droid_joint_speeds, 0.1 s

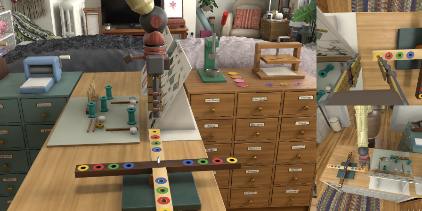R joints -9 46 29 71 -1 33 8, 684 100 151, 0 -1 -100, 3 -100 1, 48. Torso joints 429. Base. Camera 659 -956 574, 3 93 -37, 100 -4 -1

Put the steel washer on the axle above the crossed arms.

[-0.36, 0.04, -0.01, -0.05, 0.00, 0.03, 0.36, 0.63, 0.000, 0.000, 0.000, 0.00]
